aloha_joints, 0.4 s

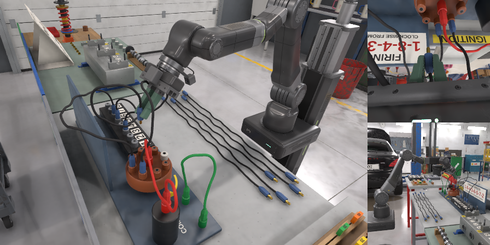R joints -10 39 51 -1 49 1, 800 67 239, 64 11 -76, -17 99 0, 14. Torso joints 337. Base. Camera 1021 575 590, -47 -68 -57, -84 53 6
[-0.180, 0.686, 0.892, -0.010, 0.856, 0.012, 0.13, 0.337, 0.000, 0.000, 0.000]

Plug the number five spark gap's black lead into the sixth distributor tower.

[-0.172, 0.800, 0.919, 0.003, 0.706, -0.004, 0.00, 0.337, 0.000, 0.000, 0.000]
